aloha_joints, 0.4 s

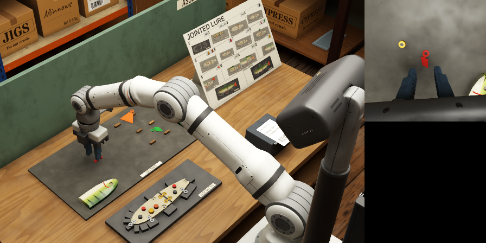R joints -8 57 64 0 60 90, 743 101 46, -1 0 -100, -99 -14 1, 29. Torso joints 471. Base. Camera -351 843 1312, 52 -55 -66, -73 -69 0
[-0.147, 0.994, 1.116, 0.003, 1.041, 1.575, 0.26, 0.471, 0.000, 0.000, 0.000]

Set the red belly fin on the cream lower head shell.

[-0.149, 1.022, 1.124, -0.005, 1.001, 1.573, 0.26, 0.471, 0.000, 0.000, 0.000]
